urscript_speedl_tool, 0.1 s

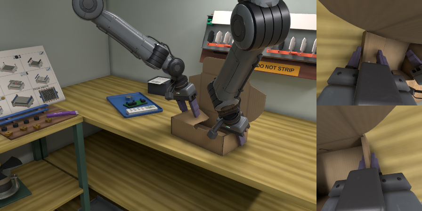R 287 488 953, 39 84 38, 69 1 -72, 13. L 130 443 1102, 36 93 10, 68 -19 -71, 48. Base. Camera 512, 0 35 94, 100 0 0

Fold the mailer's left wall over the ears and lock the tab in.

speedl(in_tool([0.000, 0.000, 0.000, 0.00, 0.00, 0.00]), a=5) # right
rq_move(232) # right
speedl(in_tool([0.007, -0.009, 0.061, 0.42, 0.54, 0.23]), a=5) # left
rq_move(139) # left
set_base([0.000, 0.000, 0.00])
